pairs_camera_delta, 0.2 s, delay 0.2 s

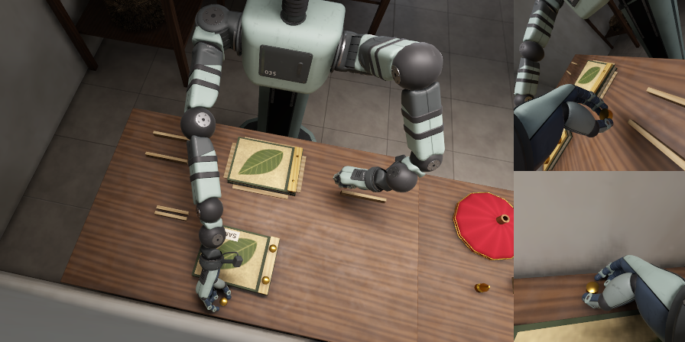R -96 360 942, 45 73 51, -70 65 -30, 18, tips 14 18 105, 13 60 105, 5 36 62, -8 34 56. L 262 37 1004, -3 41 91, 89 42 -16, 14, tips 12 -26 104, 19 -53 105, 5 -52 105, -8 -36 47. Base. Camera 1020, 2 -40 -91

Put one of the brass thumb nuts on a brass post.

R: position x=+1 y=+0 z=+2 rotation rx=+0.1 ry=+0.0 rz=+0.0 grip=-3 thumb thumb_x=-2 thumb_y=+4 thumb_z=+0 index index_x=-1 index_y=-3 index_z=+0 middle middle_x=+0 middle_y=+0 middle_z=+0 ring ring_x=+0 ring_y=+0 ring_z=+0 | L: position x=+0 y=+0 z=+0 grip=-14 thumb thumb_x=+2 thumb_y=-14 thumb_z=-5 index index_x=-1 index_y=+8 index_z=-2 middle middle_x=+0 middle_y=+6 middle_z=-2 ring ring_x=+0 ring_y=+0 ring_z=+0 | base forward=+0 left=+0 turn_left=+0.0
